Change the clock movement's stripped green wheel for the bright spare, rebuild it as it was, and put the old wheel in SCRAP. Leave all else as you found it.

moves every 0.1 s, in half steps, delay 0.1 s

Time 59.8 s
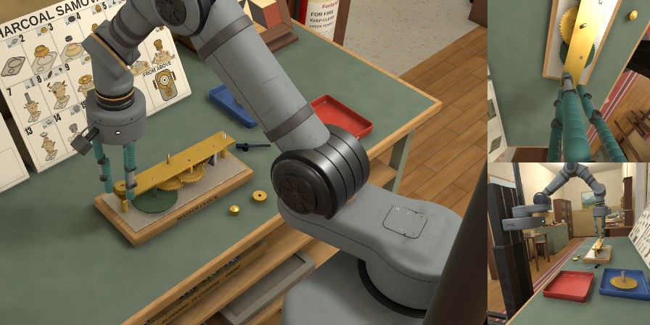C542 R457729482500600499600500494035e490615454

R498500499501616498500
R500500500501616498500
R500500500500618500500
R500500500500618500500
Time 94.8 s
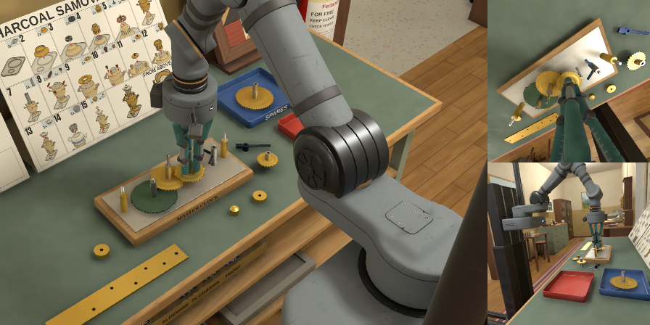C542 R486737505500600500561500579011e508616476

R500496500
R500490500
R500474500
R500458500
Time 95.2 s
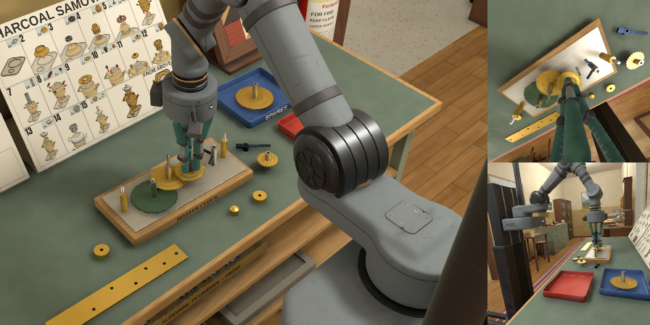C542 R486734505500600500561500579011e508615475

R500434500
R500416500
R502418497
R503438488
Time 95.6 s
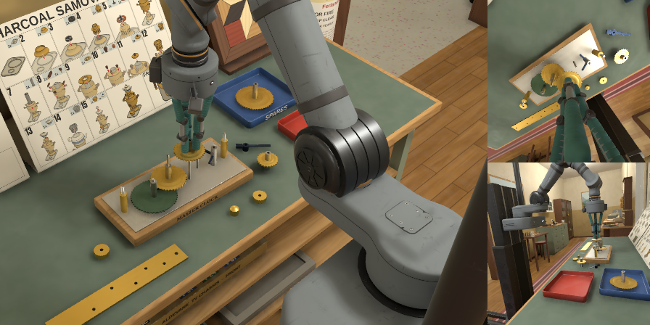C542 R487718505500600500561500579011e513606469

R509484468
R515528445
R519556431
R520566422
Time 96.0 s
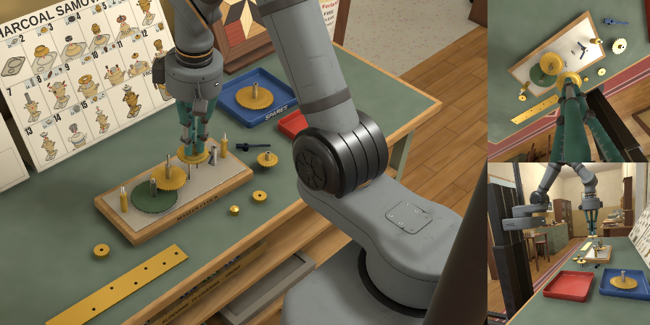C542 R489722494500600500561500579011e513603464

R523572422
R520570427
R517562439
R513550456
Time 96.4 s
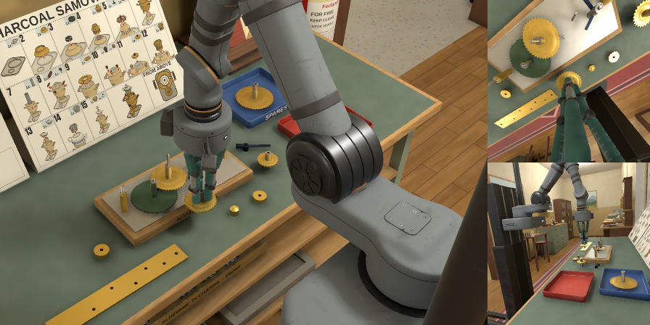C542 R494737479500600500561500579011e506607464

R508538474
R505528489
R502520497
R501514498
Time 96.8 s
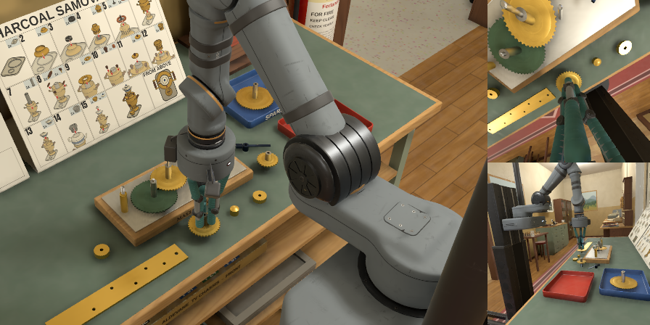C542 R495744475500600500561500579011e502612467

hold
hold
R500500500500500500513
hold
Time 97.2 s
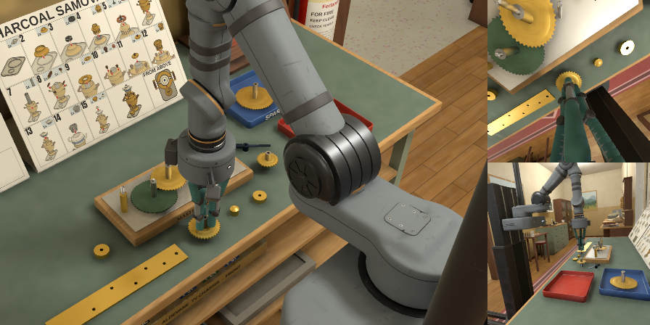C542 R495745475500600500561500579012e502613467

hold
R500496500
R499482502
R499464502
